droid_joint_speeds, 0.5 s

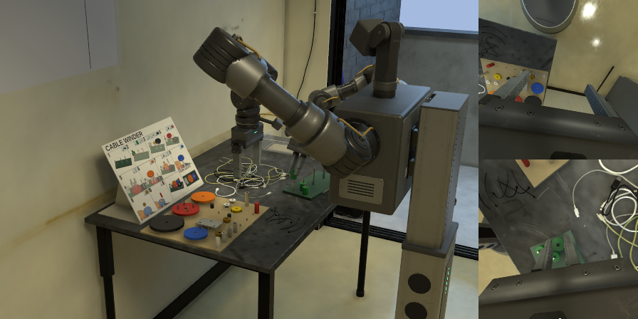R joints 95 70 -117 105 -48 10 -123, 469 -407 95, 16 40 -91, 93 -37 0, 21. L joints 134 27 -111 134 -63 28 -163, 377 173 324, 0 0 -100, 0 100 0, 110. Torso joints 709. Base. Camera -340 1594 925, 44 -83 -34, -89 -46 0

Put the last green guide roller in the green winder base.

[-0.12, -0.04, -0.02, -0.07, 0.11, -0.03, -0.05, 1.00, 0.00, 0.00, 0.00, 0.00, 0.00, 0.00, 0.00, 0.00, 0.000, 0.000, 0.000, 0.000]
